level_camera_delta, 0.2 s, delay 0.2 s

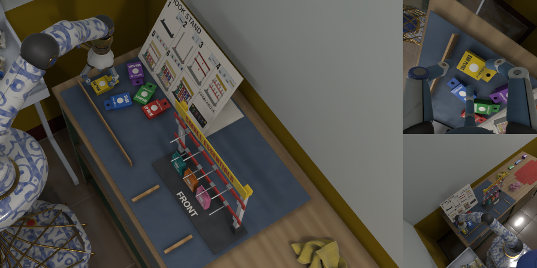R -277 1603 1106, -13 99 -9, 83 16 54, 67, tips 0 -42 146, 36 21 147, -36 21 147. Base. Camera 1674, 4 87 48, 100 -5 0

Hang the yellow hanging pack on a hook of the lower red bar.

R501525500501501499499t500500500i500499500m500500500 B500500500
